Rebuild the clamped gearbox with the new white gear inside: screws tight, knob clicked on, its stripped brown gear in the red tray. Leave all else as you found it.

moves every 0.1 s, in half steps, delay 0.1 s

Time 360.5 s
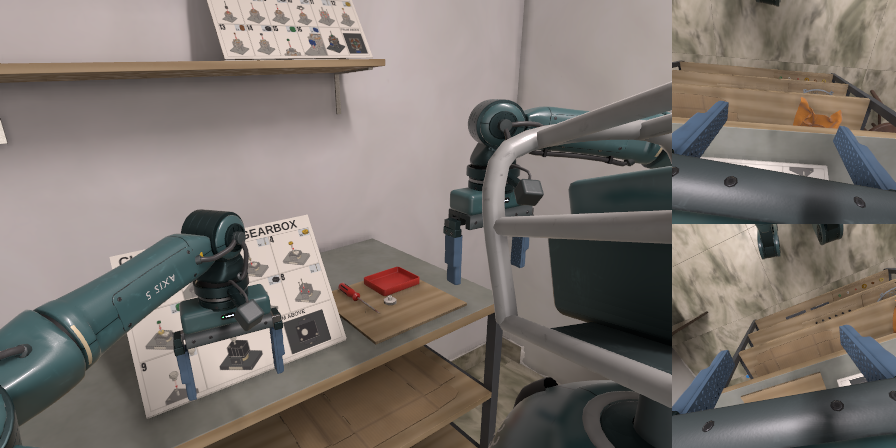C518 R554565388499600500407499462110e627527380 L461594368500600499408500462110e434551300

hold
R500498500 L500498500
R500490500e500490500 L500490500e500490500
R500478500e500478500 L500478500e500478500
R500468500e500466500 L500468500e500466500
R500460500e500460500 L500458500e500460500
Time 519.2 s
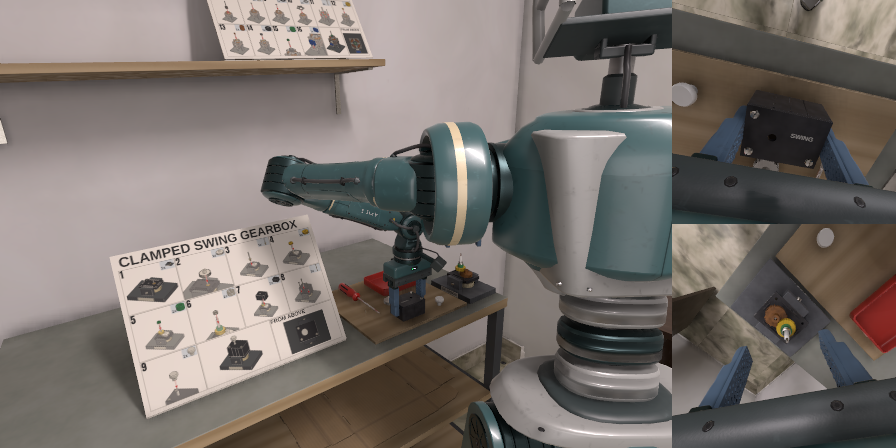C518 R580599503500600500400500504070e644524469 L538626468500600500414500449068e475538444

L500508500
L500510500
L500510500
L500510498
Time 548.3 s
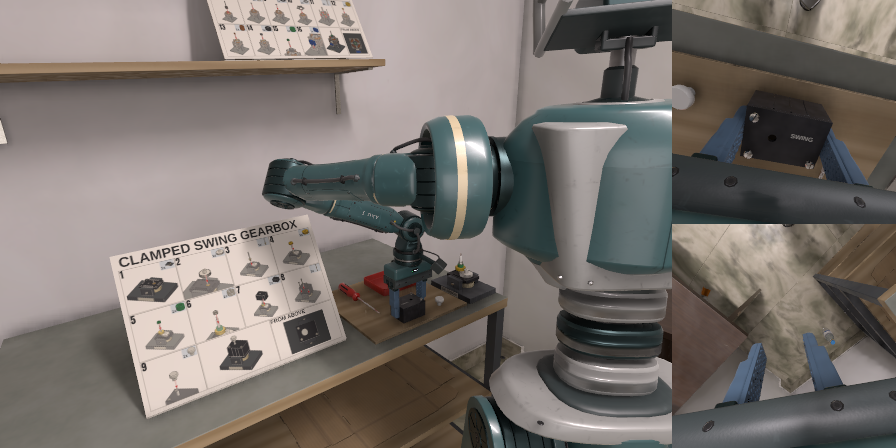C518 R656589478500600500400500504040e714513435 L538626468500600500414500449068e475539443

L508400505500498500500
L523400516500490500500
L536416525500478500500
L547440535500454500500
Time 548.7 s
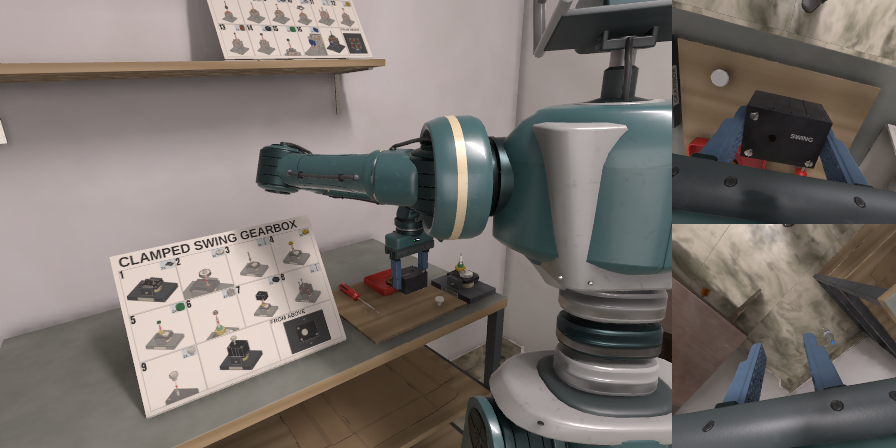C518 R656589478500600500400500504040e714513435 L541605470500600500416500445068e475530444

L555462540500432498500
L563480546500420498500e556488558
L570492551500418498500e567490561
L574496555500418500500
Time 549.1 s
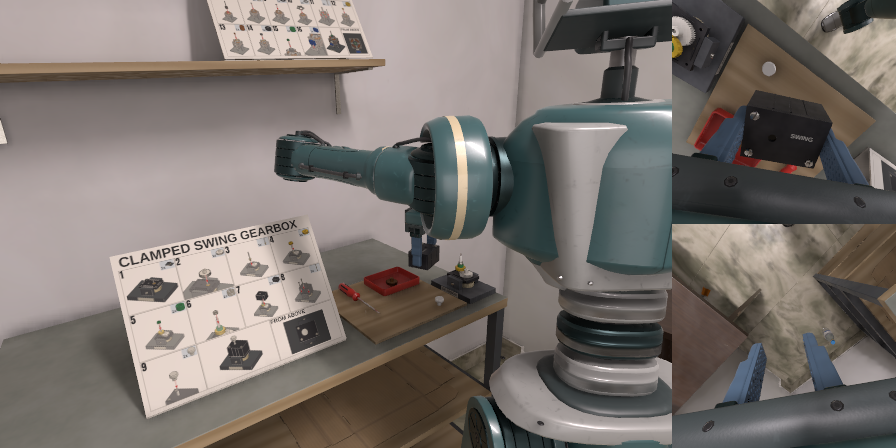C518 R656589478500600500400500504040e714514435 L553598479500600500452500412068e486527456

L578498557500420500500
L578500559502420498500
L576500557502420498500
R500500500 L572500553502422498500
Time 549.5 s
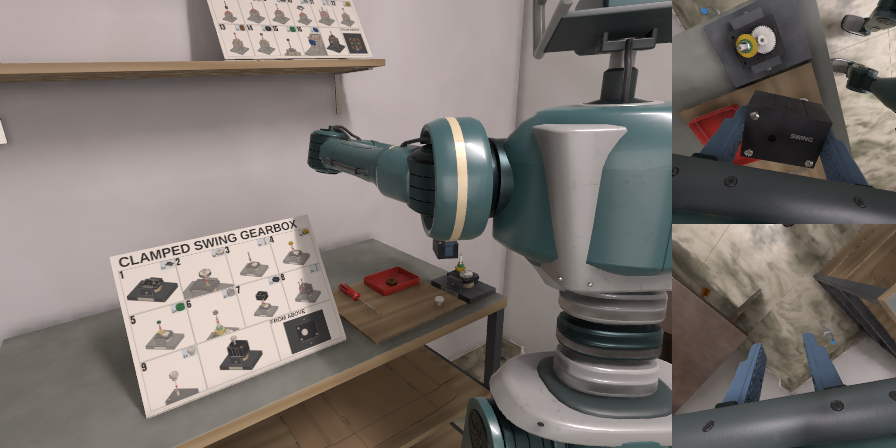C518 R656589478500600500400500504040e714514435 L567597490500600499502499400068e498528465

L568504549502428500500
L544518533500452500500
L521528519500478500500
L507522508502492500500
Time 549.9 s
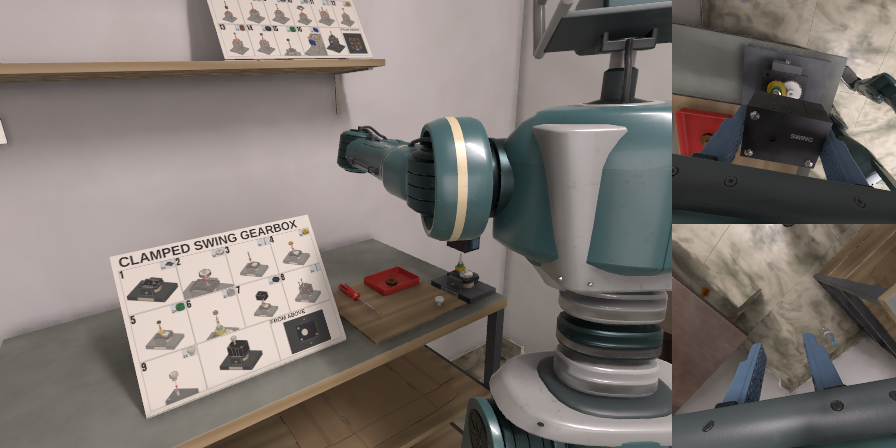C518 R656589478500600500400500504040e714514435 L581600500500600499550499413068e513531472

L500508502
hold
hold
hold
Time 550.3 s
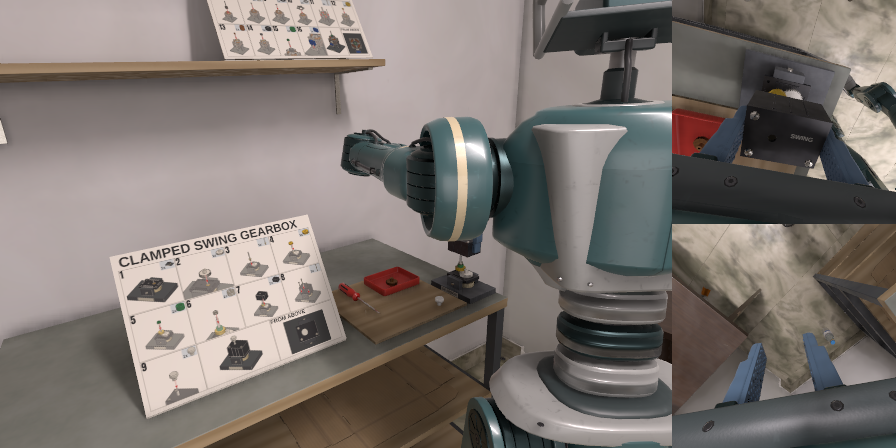C518 R656589478500600500400500504040e714514435 L581601501500600500552500415068e514531472

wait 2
L500524500e504504502
L500546500
L500552500
L502542500
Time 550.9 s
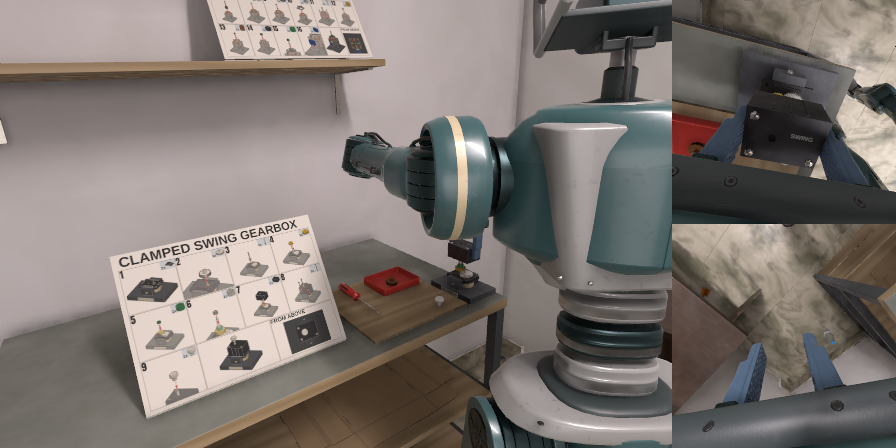C518 R656589478500600500400500504040e714513435 L581609501500600500552500415068e515534472

L502524500
hold
hold
hold
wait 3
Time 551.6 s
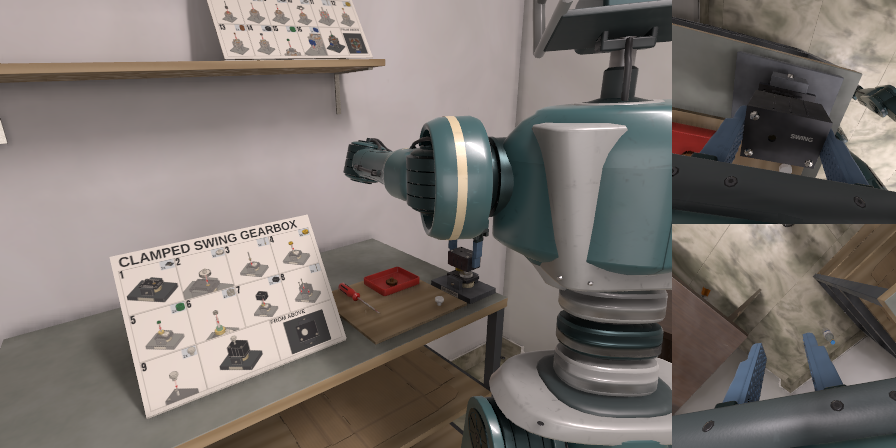C518 R656589478500600500400500504040e714513435 L582612501500600500552500414068e515535472

L498502500
L498506500
L500510500500498498500
L500510500
L500510502500500500500
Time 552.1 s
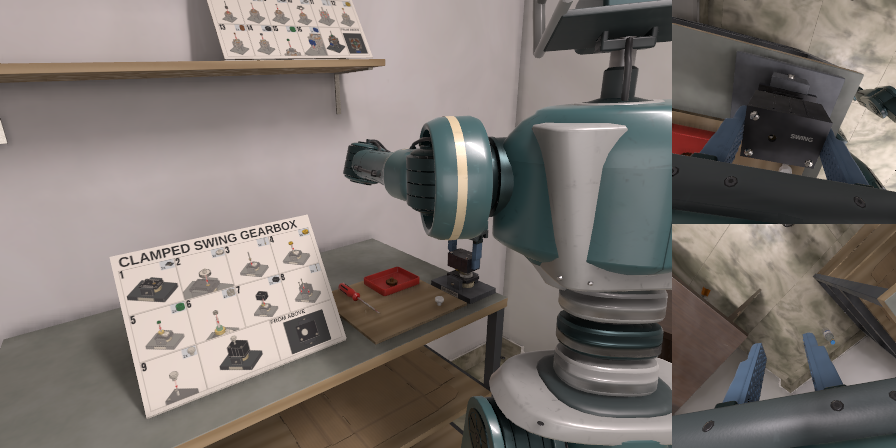C518 R656589478500600500400500504040e714513435 L581613501500600500553500415068e515536472

L500510500
L502510500
L500510500
L500510500
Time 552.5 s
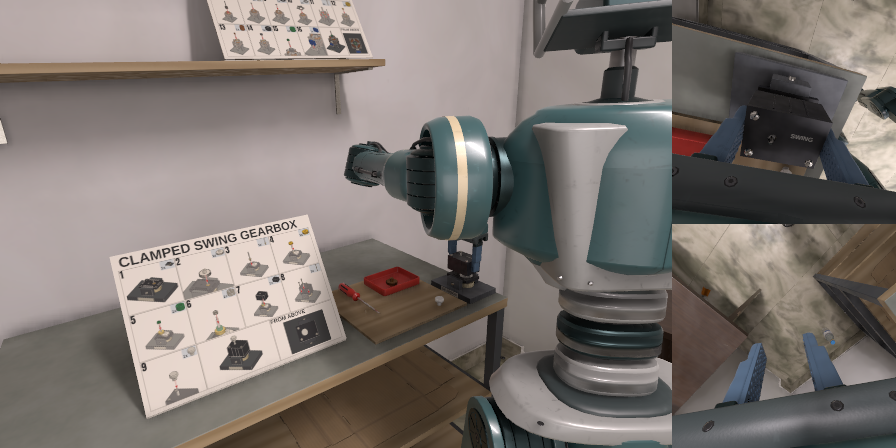C518 R656589478500600500400500504040e714513435 L582615501500600500552500415068e515537472

L500510498
L500510498
L500510500
L500510502
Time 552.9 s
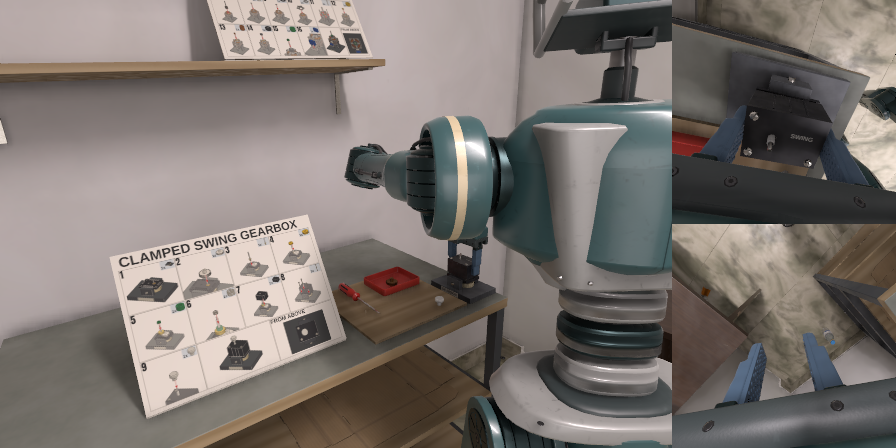C518 R656589478500600500400500504040e714513435 L581618501500600500552500415068e516539472

L500510500
L500508500
hold
hold
L500500500500500500500
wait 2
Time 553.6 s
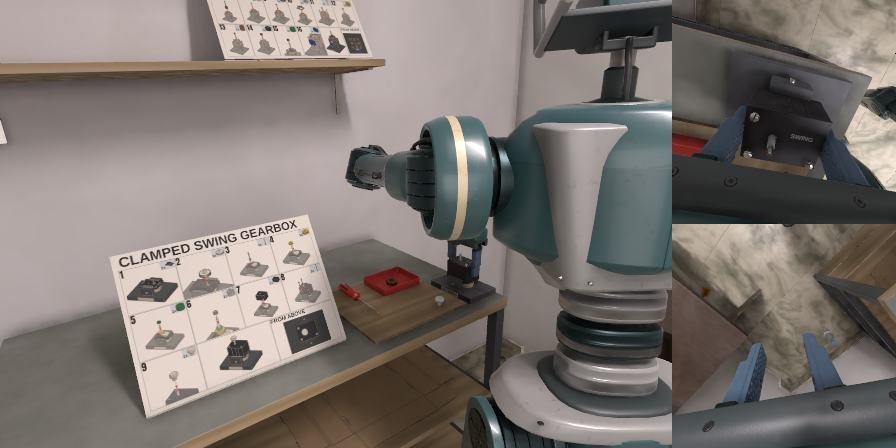C518 R656589478500600500400500504040e714513435 L581618501500600499552499415068e516539472

hold
L500500500500500500513
hold
hold
hold
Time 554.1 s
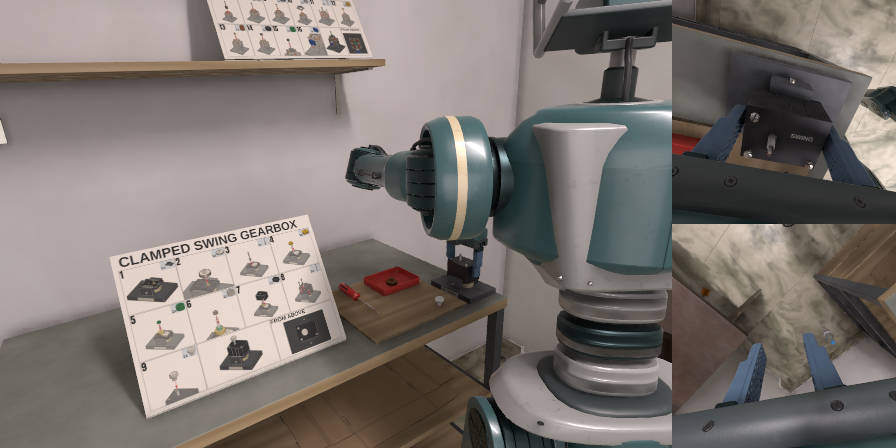C518 R656589478500600500400500504040e714513435 L581618501500600499552499415081e516539472

L500492500
L500474500
L500452500502494500460
L500436494502480500460
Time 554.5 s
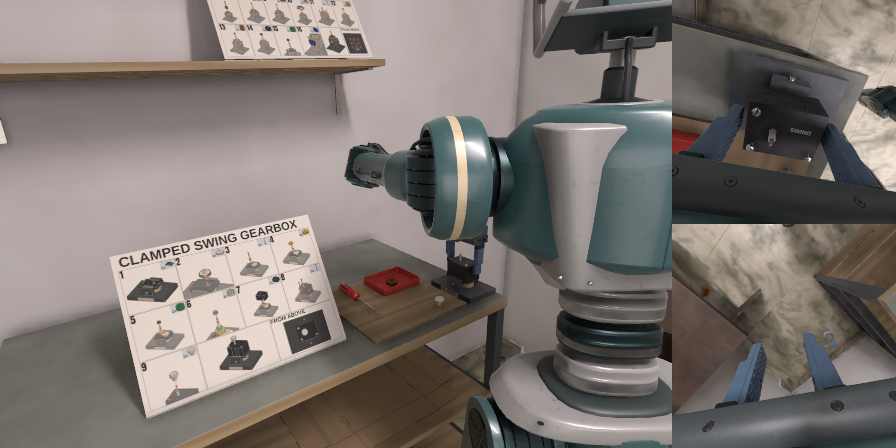C518 R656589478500600500400500504040e714513435 L581613501500600500553500415074e515537472

L499438490500454500460
L501462490498420498460
L501486490498392498460
L499498488500380500466
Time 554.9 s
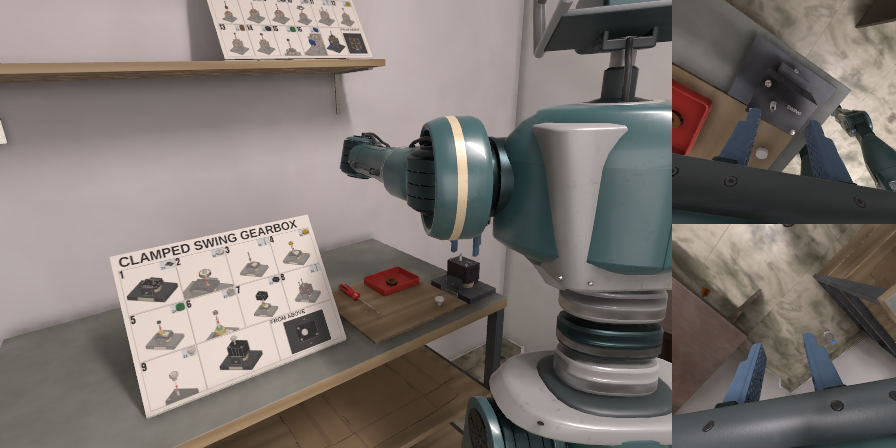C518 R656589478500600500400500504040e714513435 L581604499501600500589499454038e513533471

L497500486500380500500e494494498
L499500484500380500500e496490500
L499500484500380500500
L501502484500380500500
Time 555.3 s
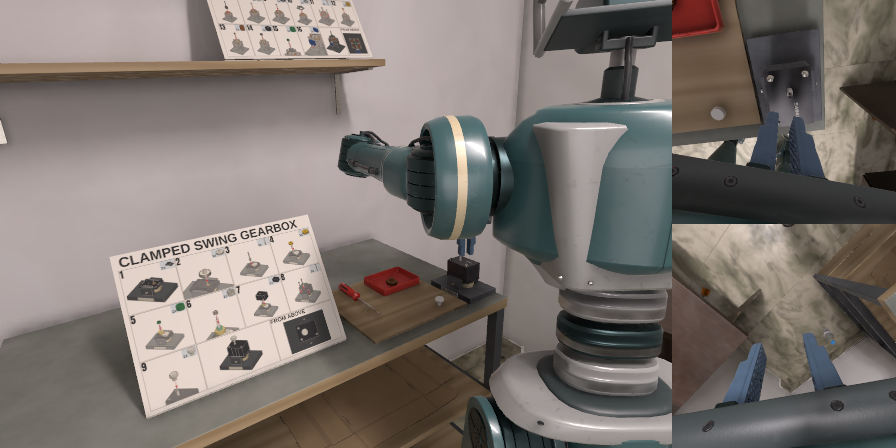C518 R656589478500600500400500504040e714513435 L581604495500600500592500539013e512532471

L499504486500380498500
L499508488500380498500
L499512490498390498500
L500520494498412500500
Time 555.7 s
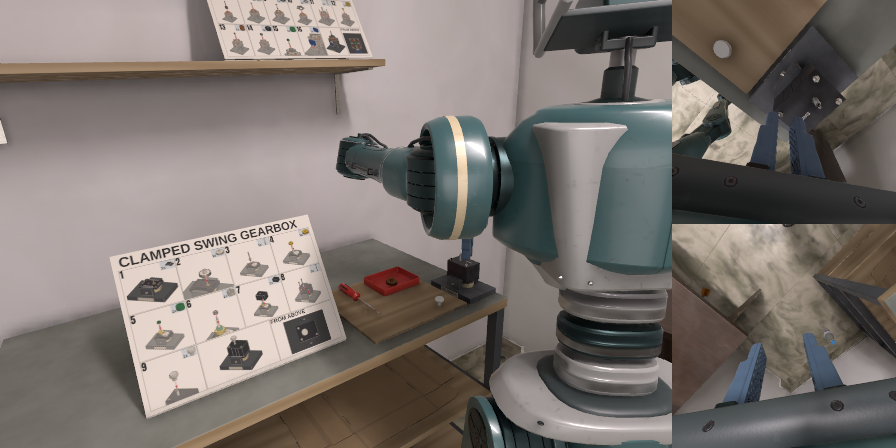C518 R656589478500600500400500504040e714513435 L581606493500600500532500595013e511533471

L500522498500440500500e506508502
L500514500500470500500
L500504500
hold
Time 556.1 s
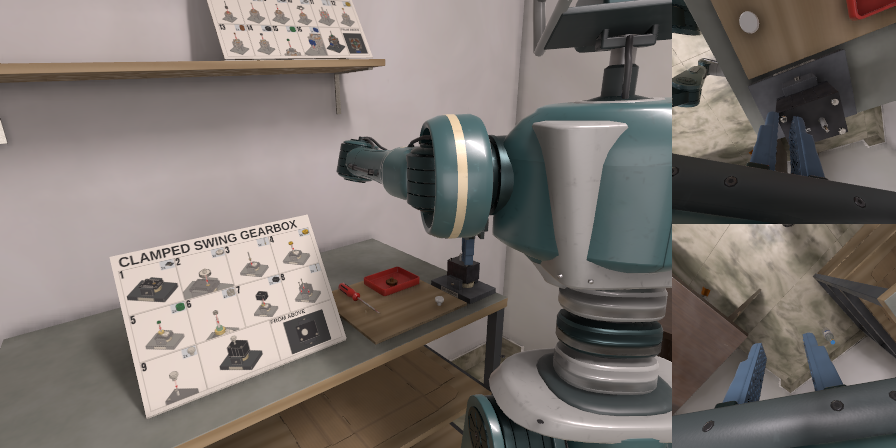C518 R656589478500600500400500504040e714513435 L581609493500600500504500600013e511535471

hold
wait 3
L498502500500488500500
L498504500500478500500
L500508500500482500500
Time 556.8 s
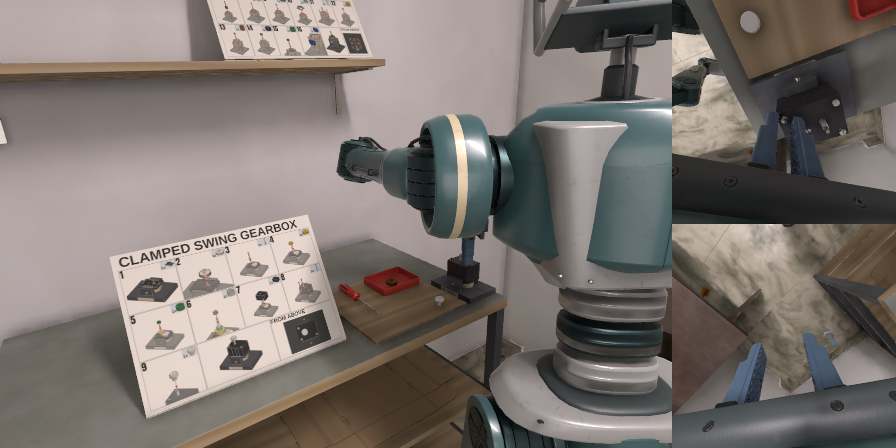C518 R656589478500600500400500504040e714513435 L581609493500600500502500600013e511535471

L500512500500500500494
L500510500500546500500
L500504500500590500500
L500502500500614500497
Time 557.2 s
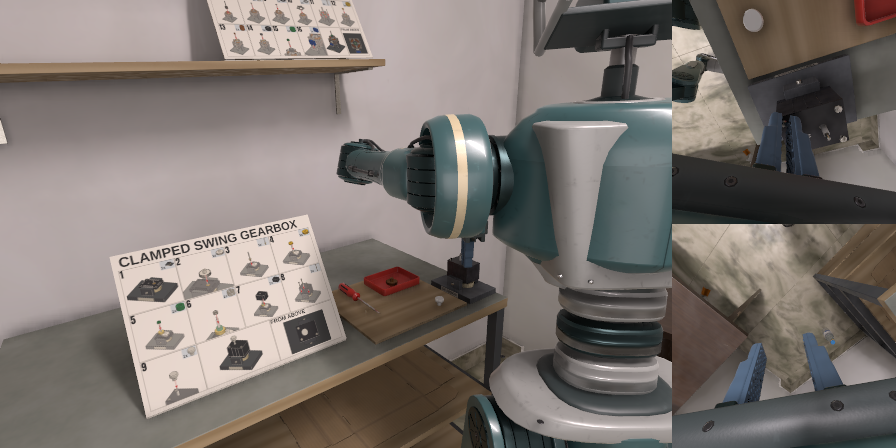C518 R656589478500600500400500504040e714513435 L581611492500600500516500599007e511536471

L500502500500618500500
L500502500500616502500e502488502
L500502500500618502500
L500502500500616500500
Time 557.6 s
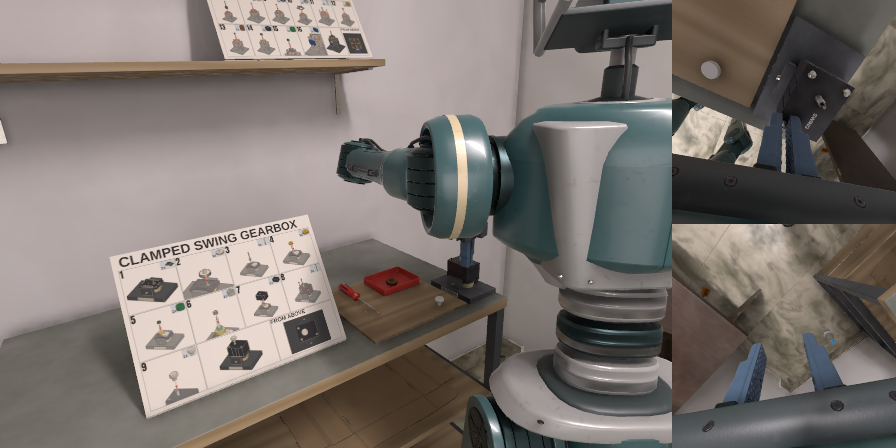C518 R656589478500600500400500504040e714514435 L581611493500600500584500554006e512534471

L500502500500618500500
L500502500502616500500
L500502500502616500500
L500502500500616500500e500492500
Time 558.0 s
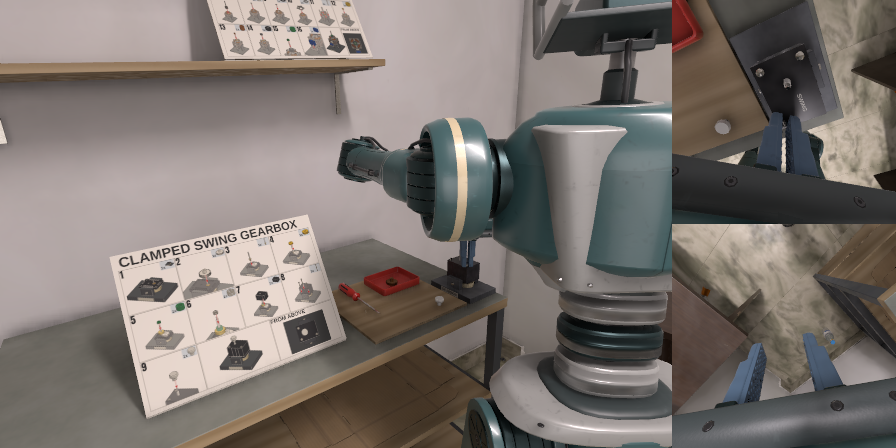C518 R656589478500600500400500504040e714514435 L581611493500600500596500472006e512534471

L500502500500616502500
L500502500500616502500
L500502500500616500500
L500502500500616500500
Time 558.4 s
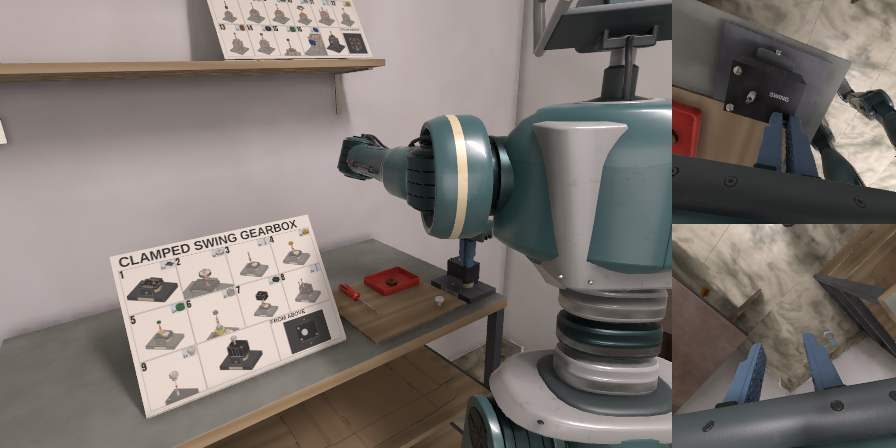C518 R656589478500600500400500504040e714513435 L581611492500600500552500414006e512533471

L500502500500618500500
L500502500500618502500
L500502500500616502500e504492502
L500502500500616500500
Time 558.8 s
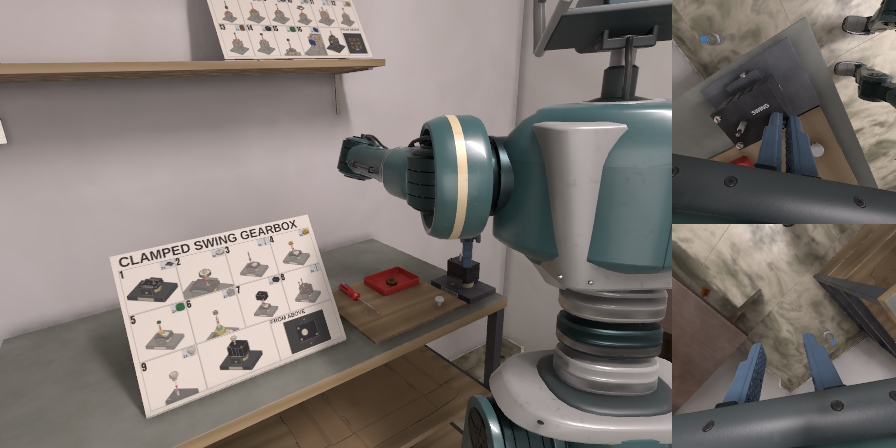C518 R656589478500600500400500504040e714513435 L581611492500600500460500408006e512532471

L500502500500616500500
L500502500500618500500
L500502500500616500500
L500502500500616502500
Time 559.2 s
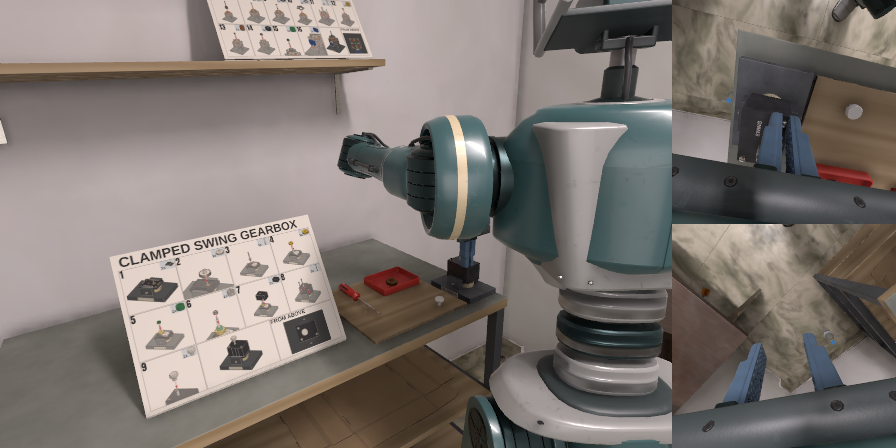C518 R656589478500600500400500504040e714513435 L581611492500600500405500469006e512532471

L500502500500618502500
L500502500500616500500e502494502
L500502500500616500500
L500502500500618502500
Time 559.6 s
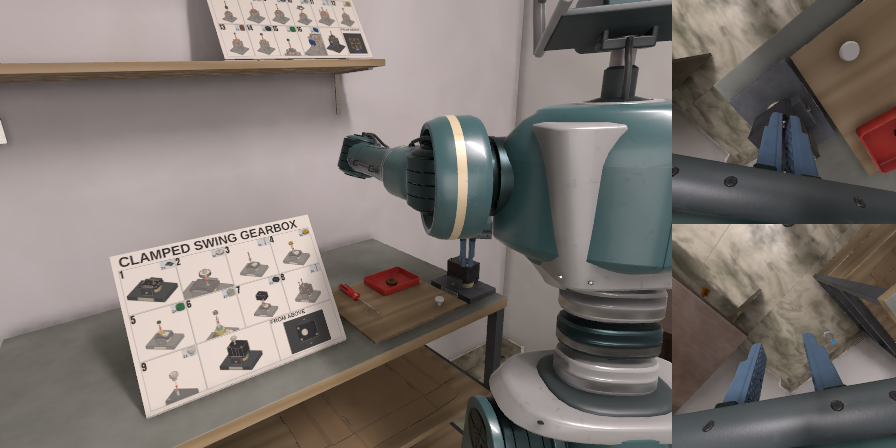C518 R656589478500600500400500504040e714513435 L581611492501600500413501550006e512531471

L500502500500610502507
L500502500500568500500
L500502500500520500510
L500502500500458500507
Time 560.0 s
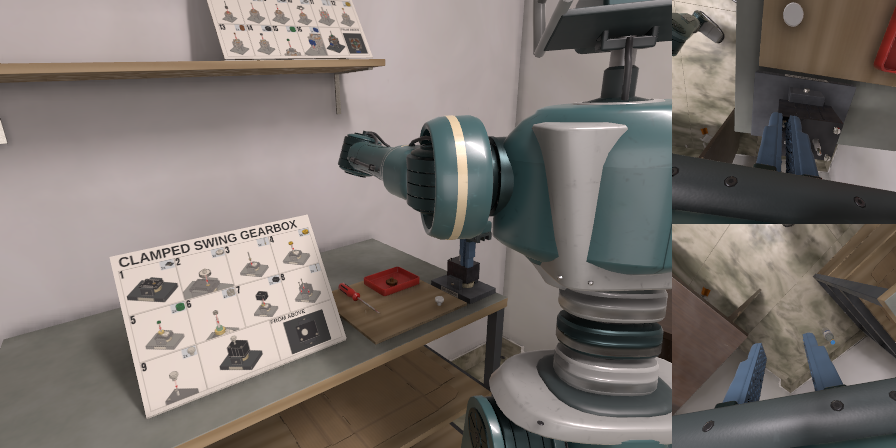C518 R656589478500600500400500504040e714513435 L581611492500600500459500591011e513532471

L502500500500410500500
L502500500500386498500e498498502
L500500500500382498500
L500500500500384500500
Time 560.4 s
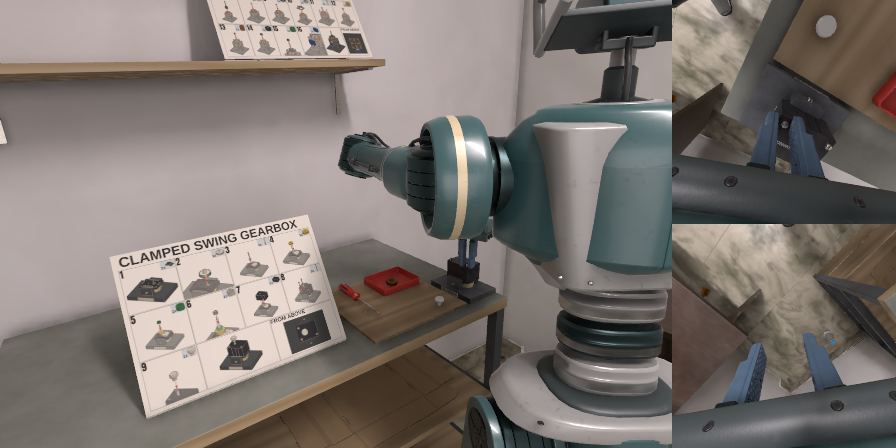C518 R656589478500600500400500504040e714513435 L581611492500600500419500558013e513532471

L500500500500384500500
L500500502500382498500
L500500500500384498500e498498500
L500500500500382500500
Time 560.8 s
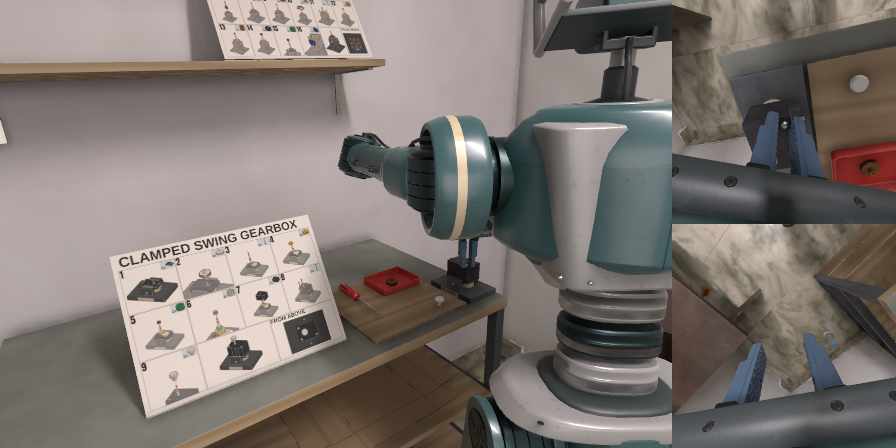C518 R656589478500600500400500504040e714513435 L581611493501600500405500468013e512532471

L500500500500384500500
L500500500500382500500
L500500500500384500500
L500500500500384498500
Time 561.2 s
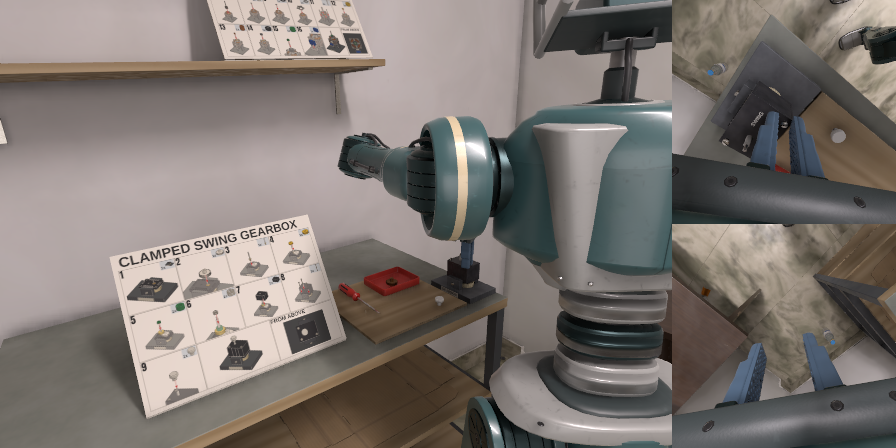C518 R656589478500600500400500504040e714513435 L581611492500600500452500412013e512533471

L500500500500384498500e500500500
L500500500500382500500
L500500500500382500500
L500502500500384500500
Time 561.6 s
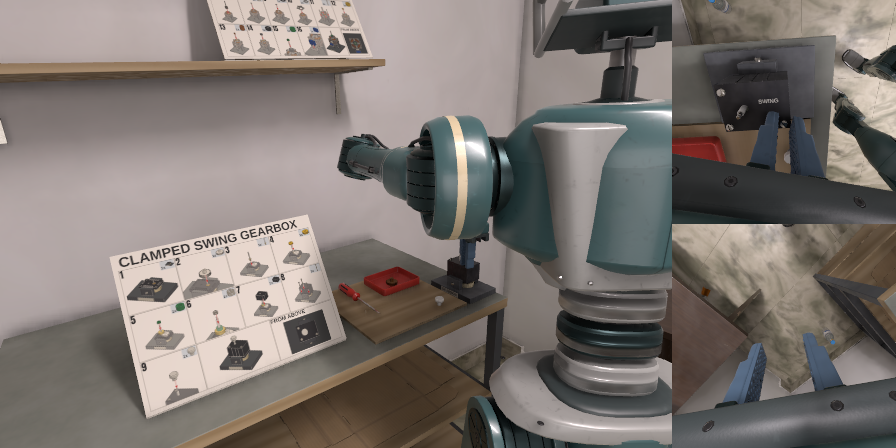C518 R656589478500600500400500504040e714513435 L581611492500600500535500406013e512533471

L500500500500382498500e500500500
L500500500500382498500
L500500500500384500500
L500500500500384500500
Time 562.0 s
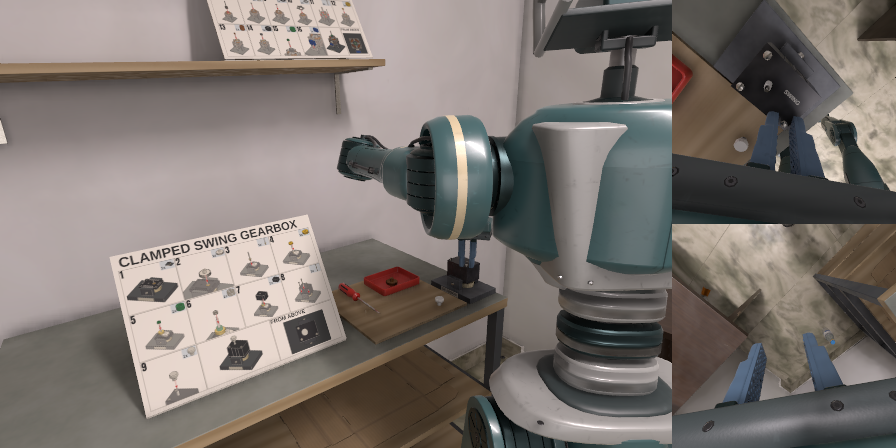C518 R656589478500600500400500504040e714513435 L581611492501600500597499474013e512534471

L500500500500384500500
L500500500500382500500e500502500
L500500500500384500500
L500500500500384500500
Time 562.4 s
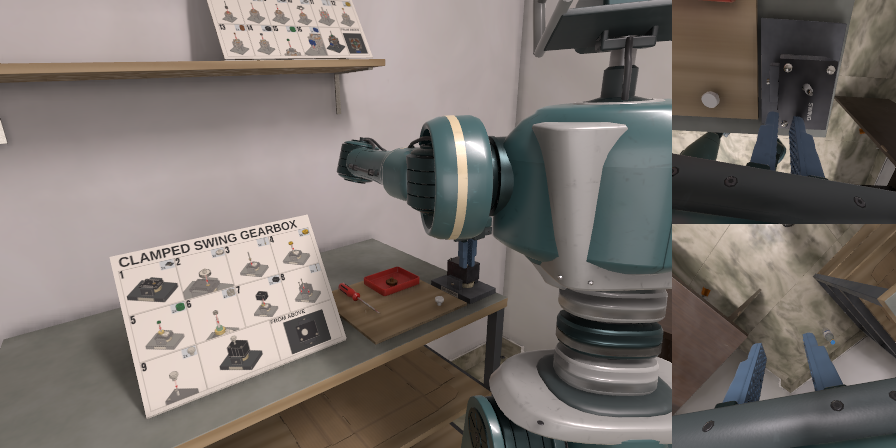C518 R656589478500600500400500504040e714513435 L581611492500600500589500546013e512535471

L500500500500382498500e500500500
L500500500500384498500
L500500500500392500500
L500502500500432500500
